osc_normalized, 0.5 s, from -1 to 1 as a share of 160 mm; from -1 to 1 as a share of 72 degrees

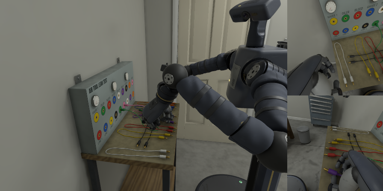R 431 36 867, -42 16 -89, 34 94 0, 11, tips 18 29 106, 18 66 108, 6 43 74, -10 40 66, -21 39 59. L 451 361 1040, -22 -39 -89, -94 -17 31, 11, tips 17 -28 106, 18 -65 108, 7 -43 75, -10 -40 66, -22 -39 60. Base. Camera 369 932 1369, 22 -91 -35, -98 -22 -5

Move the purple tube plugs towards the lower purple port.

[-0.007, 0.001, -0.069, 0.000, 0.000, 0.000, 0.77, 0.000, 0.000, 0.000, 0.000, 0.000, 0.000, 0.000, 0.000, 0.000, 0.000, 0.000, 0.000, 0.000, 0.000, 0.000, 0.000, 0.000, 0.000, 0.000, 0.000, 0.000, 0.77, 0.000, 0.000, 0.000, 0.000, 0.000, 0.000, 0.000, 0.000, 0.000, 0.000, 0.000, 0.000, 0.000, 0.000, 0.000, 0.000, 0.000, 0.000]
